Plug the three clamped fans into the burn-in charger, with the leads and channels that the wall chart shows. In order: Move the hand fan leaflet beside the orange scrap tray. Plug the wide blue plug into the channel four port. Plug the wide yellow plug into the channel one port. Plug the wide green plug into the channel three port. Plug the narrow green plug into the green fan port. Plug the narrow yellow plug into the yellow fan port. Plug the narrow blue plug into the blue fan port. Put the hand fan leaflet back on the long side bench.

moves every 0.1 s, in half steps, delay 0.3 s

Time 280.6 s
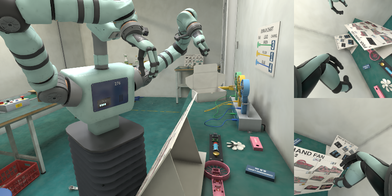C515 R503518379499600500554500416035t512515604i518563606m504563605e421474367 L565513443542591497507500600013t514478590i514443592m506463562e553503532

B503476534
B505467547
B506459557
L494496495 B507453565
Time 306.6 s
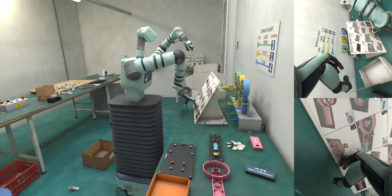C515 R577614560486590460594500467035t513515604i518563605m503563605e552517538 L599513645538591519456500590013t514478590i514443592m506463562e544503717

Rm501504500
hold
R497496499m501504501
R485480503
R473460506e493470493
R466440504m500499500e488456489
R464426501m499497499e482442488
R467420494e476438483
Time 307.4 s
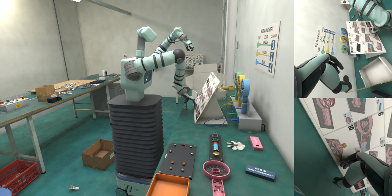C515 R575611561486591460595500467037t513515604i518563605m504566606e552515538 L599513645538591519456500590013t514478590i514443592m506463562e544503717

R473416485
R476416483
R478414481
R478414481
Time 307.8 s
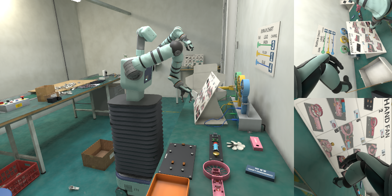C515 R569596560487591460595500468035t513515604i518563605m503564605e548503535 L599513645538591519456500590013t514478590i514443592m506463562e543503717

R476414483
R476414483
R478418481
R483434485
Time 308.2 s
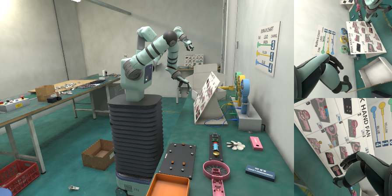C515 R564575556487591460595500468035t513515604i518563605m503563605e535485526 L599513645538591519456500590013t514478590i514443592m506463562e543503717

R486454490
R492476496
hold
hold
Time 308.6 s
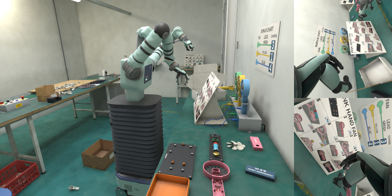C515 R560562553487591460595500468035t513515604i518563605m503563605e527477522 L599513645538591519456500590013t514478590i514443592m506463562e543503717

hold
hold
hold
hold
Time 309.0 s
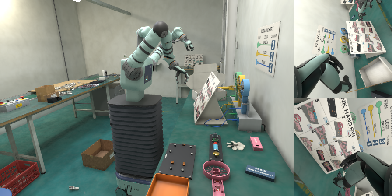C515 R560560553486591460595500467035t513515604i518563605m503563605e525476521 L599513645538591519456500590013t514478590i514443592m506463562e544503717

hold
hold
hold
hold
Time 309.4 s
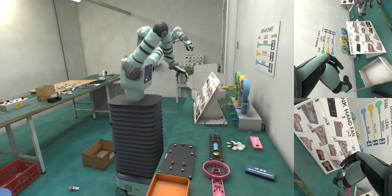C515 R560560553486591460595500467035t513515604i518563605m503563605e525476521 L599513645538591519456500590013t514478590i514443592m506463562e543503717

hold
hold
hold
hold
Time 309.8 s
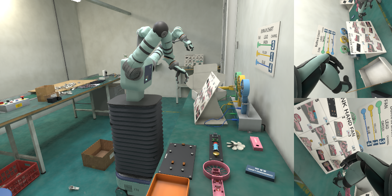C515 R560560553486591460595500467035t513515604i518563605m503563605e525476521 L599513645538591519456500590013t514478590i514443592m506463562e543503717

done
